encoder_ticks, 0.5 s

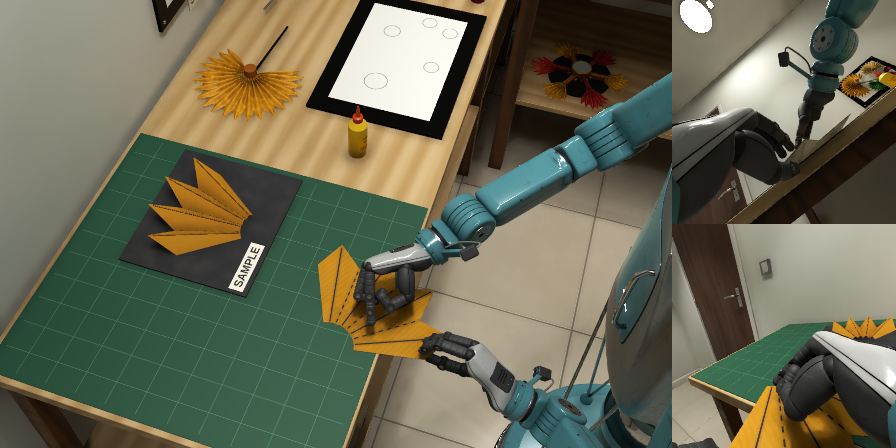R joints 31 14 -56 81 27 -13 57, 494 92 36, 3 82 -57, 97 11 21, 0, tips 21 44 80, 17 48 124, 6 43 74. L joints 5 23 -64 79 63 72 -46, 391 103 3, 93 -11 -34, -34 4 -94, 16, tips 15 -31 125, 24 -62 125, 6 -62 125. Torso joints 298. Base. Camera 316 756 1196, 20 -57 -80, -95 -32 -1
2405,2204,1407,2965,2357,1898,2699,0,21,44,80,17,48,124,6,43,74,2103,2306,1322,2942,2768,2865,1526,16,15,-31,125,24,-62,125,6,-62,125,298,0,0,2048

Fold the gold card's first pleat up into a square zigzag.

2405,2204,1406,2965,2358,1898,2699,0,21,44,80,17,48,125,6,43,74,2104,2306,1323,2942,2768,2864,1526,5,15,-37,124,24,-57,125,6,-57,125,298,0,0,2048
